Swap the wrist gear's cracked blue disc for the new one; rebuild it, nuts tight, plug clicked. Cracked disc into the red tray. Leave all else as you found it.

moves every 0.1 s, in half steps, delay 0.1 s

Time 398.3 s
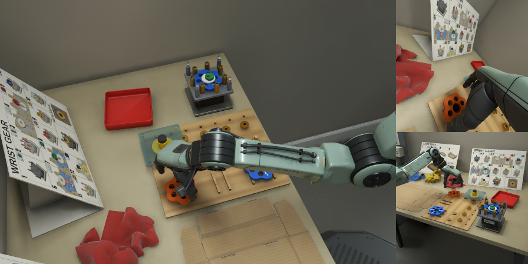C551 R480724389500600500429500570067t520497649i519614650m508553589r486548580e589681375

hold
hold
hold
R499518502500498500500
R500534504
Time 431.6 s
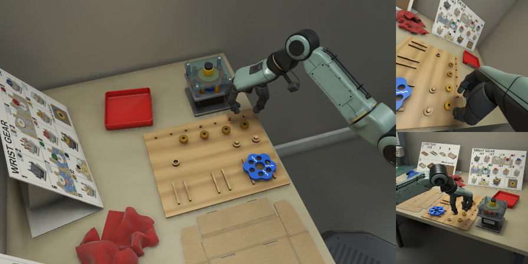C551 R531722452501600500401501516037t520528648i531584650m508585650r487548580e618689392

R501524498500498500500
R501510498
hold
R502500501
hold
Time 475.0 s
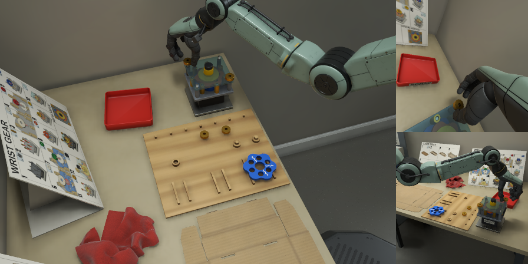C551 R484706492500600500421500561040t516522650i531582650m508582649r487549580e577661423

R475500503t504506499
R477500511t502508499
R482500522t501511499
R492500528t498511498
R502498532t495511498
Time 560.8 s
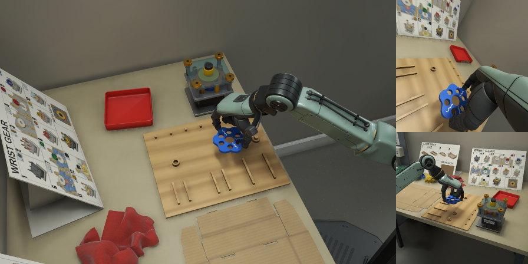C551 R518719426500600500426500567052t519507649i519603650m508554575r487551567e622690387

hold
hold
hold
hold
R501464498
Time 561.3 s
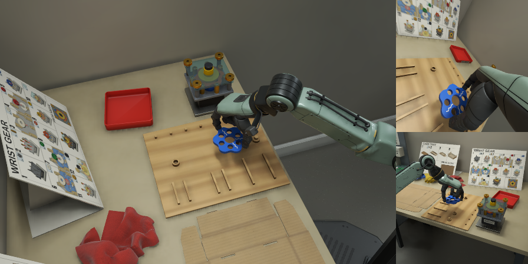C551 R518719426500600500426500567052t519507649i519603650m508554575r487551567e622690387

R500432500
R496418502
R491420506500498500500
R471432517
R445450532
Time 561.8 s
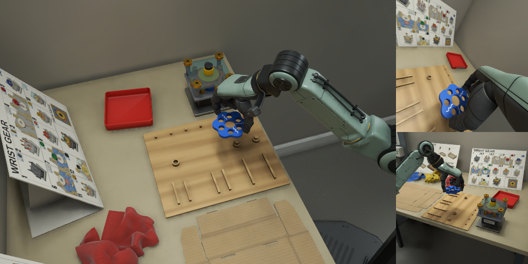C551 R517701427499600500425499566052t519507649i519603650m508554575r487551567e614690389

R424474542499498497500
R414492548
R413498549500496500500
R414498550
R413498549501498503500
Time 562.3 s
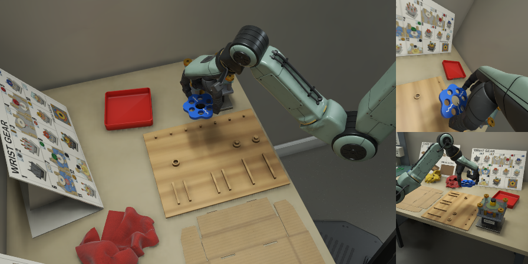C551 R495696439501600499423501564052t519507649i519603650m508554575r487551567e589688398

R413500549
R413500549501498503500
R413500549
R413498549502498504500t502541494
R413498549
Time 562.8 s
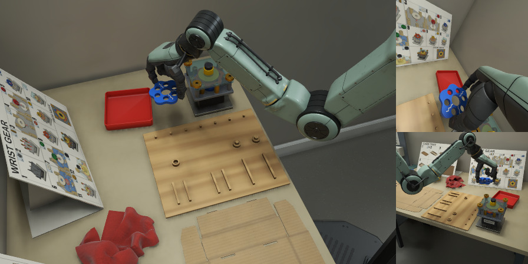C551 R471696453501600499422502563052t519507649i519603650m508554575r487551567e569680407

R413500549501498503500
R413500549501496503500
R416502549
R419506546
R435526537502498504500
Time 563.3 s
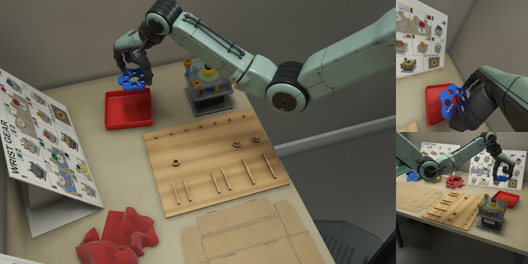C551 R447697466501600499421502561052t518507649i520603650m508554575r487551567e550666417

R454552525
R475572513
R492578505
R500576500
R501568498502498501500
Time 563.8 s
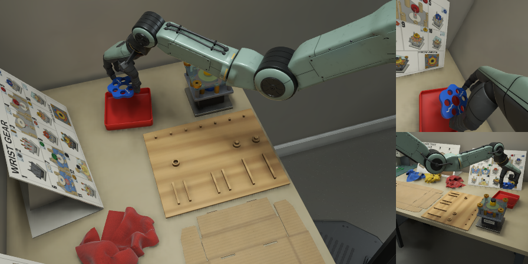C551 R439713472501600499420501560052t518507649i520603650m508554575r487551567e543659421

R501548498
R501528498
R501512498501500503500
hold
hold
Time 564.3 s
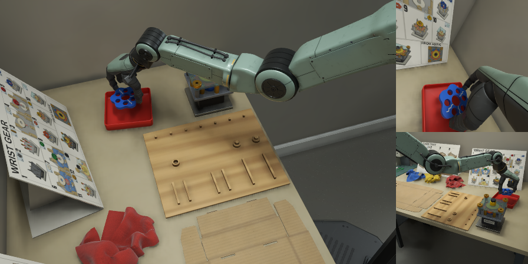C551 R439722471500600500420500559052t518507649i520603650m508554575r487551567e544660421

R502518497500502500500
R501536494500504500500
R500540496
R499538497
R500540500
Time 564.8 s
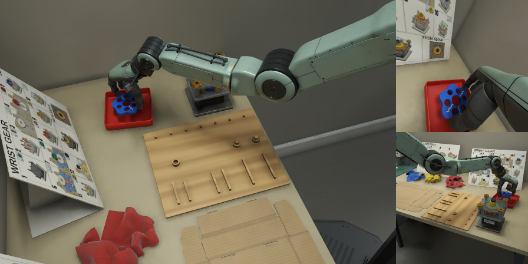C551 R439729471500600500421500561052t518507649i520603650m508554575r487551567e543660421

R500538500
R502528501
R501518498
R500508500
hold
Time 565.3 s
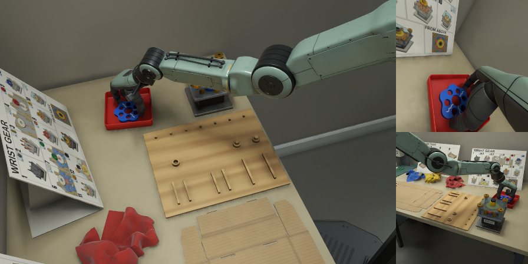C551 R439737471500600500421500561052t518507649i519603650m508554575r487551567e542657421

hold
Rt504541494
hold
Rt502521499i502479499
Rt499500500i500499500
Rt500499500i500501500
hold
Rt500501500i500501500
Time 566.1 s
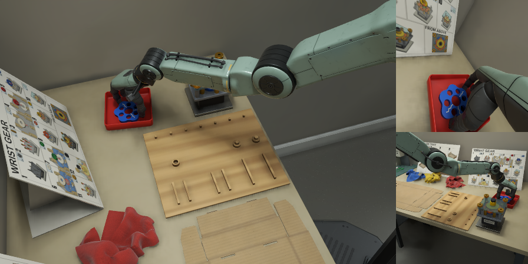C551 R439737471499600500421499561056t518504649i520605650m508554575r487551567e542657421

Rt501500500i500501500
Rt500496500i500505500m500500501r500500501
Rt501494500i500507500m500499506r500498506
Ri500507500m500498509r500497508
Rt501498500i500505500m500498509r500497508
Rt501500500i500502500m500500507r500499506
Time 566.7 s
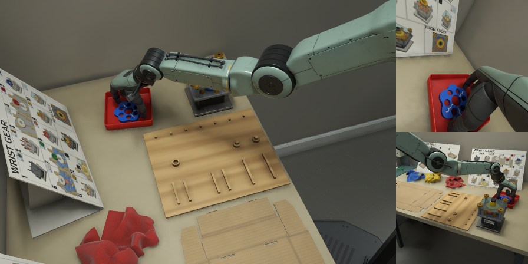C551 R439737471500600500421500561064t519499649i519612650m508552581r487549572e541657422

Rt501503500i500498500m500501506r500500505
Rt501515501i501484501m500501501r500501501
Rt501529500i502471500m500500497r500501497
Rt501532498i502468498
R500496500t500521499i501480499m500500496r500500497
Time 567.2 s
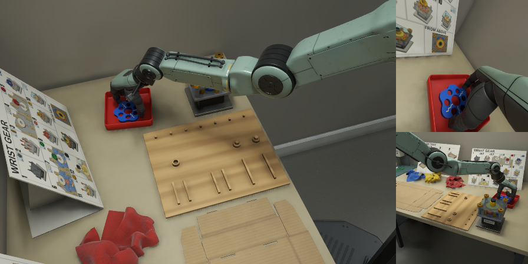C551 R439737471500600500421500561052t520507649i520605651m508553587r487549577e541657422

R500486500t501513500i501488500m500500496r500500497
R500462500t501506500i501494500m500500496r500500497
R503438499t500492500i499508500m500500496r500501497
R500412500m500501498
R500406500t499491500i499509500m500500502r500500501
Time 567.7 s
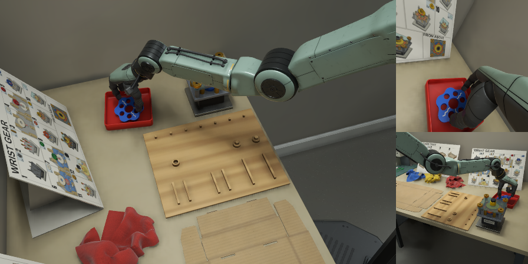C551 R439729471500600500421500561045t520512649i520601651m508552581r487549572e544660421

R500408500t500497499i500502499m500500507r500499507
R500408500t500496499i500503499m500500507
R503408499m500500507r500499506
R508408498t500497500
R526416493
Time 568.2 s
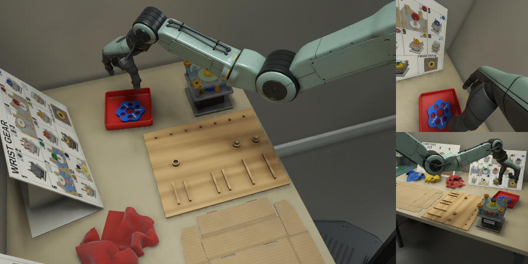C551 R439703471499600500421499561059t519503648i519610650m508553587r487549578e544660420

R551434487
R571456481
R583476476
R587488474
R589494475
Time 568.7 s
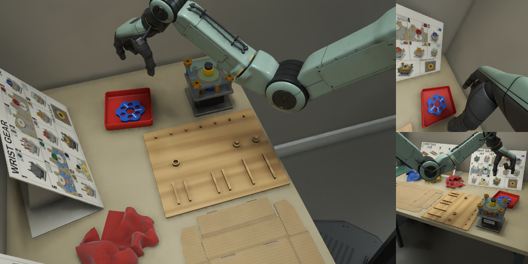C551 R454687466499600501421498561061t519501649i519610650m508552590r487548580e552667418

R568496481
R533498492
hold
hold
R498500499
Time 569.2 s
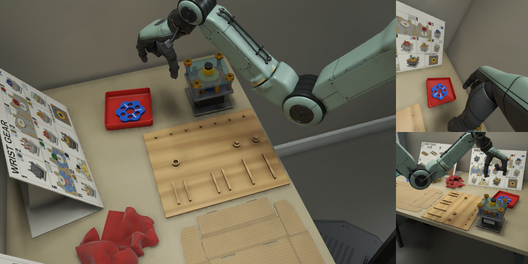C551 R468686462499600500421499561061t519501649i519610650m508552590r487548580e561674415

hold
hold
R503498499
R501500498
hold
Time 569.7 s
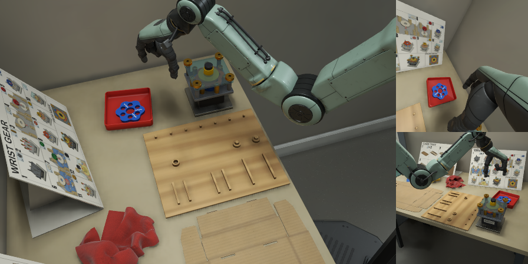C551 R468686462500600500421500561061t519501649i519610650m508552590r487548580e560674415

hold
hold
hold
hold
hold
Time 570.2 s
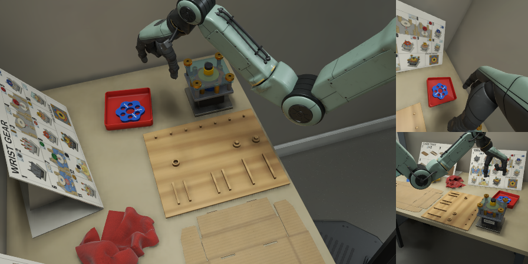C551 R468686462500600500421500561061t519501649i519610650m508552590r487548580e560674415

hold
hold
hold
hold
hold
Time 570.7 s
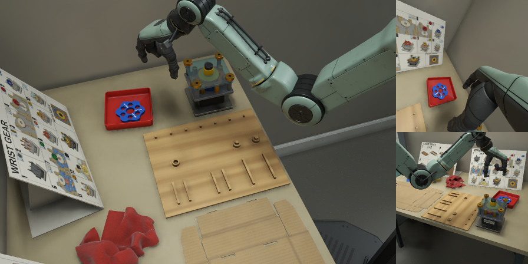C551 R468686462500600500421500561061t519501649i519610650m508552590r487548580e560674415

done
